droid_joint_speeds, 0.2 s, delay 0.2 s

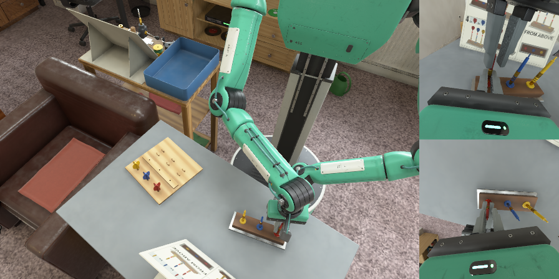R joints 41 0 -57 68 33 -93 35, 590 51 105, 1 1 -100, 27 -96 0, 15. L joints 42 21 -103 82 -42 -69 -63, 591 54 60, 96 -10 -26, -10 -99 0, 8. Torso joints 843. Base. Camera 992 -23 1012, -55 -23 -80, -39 92 0

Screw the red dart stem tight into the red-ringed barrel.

[0.21, 0.08, -0.36, -0.03, 0.36, 0.15, -1.90, 0.86, 0.00, 0.00, 0.00, 0.00, 0.00, 0.00, 0.00, 1.00, 0.000, 0.000, 0.000, 0.00]
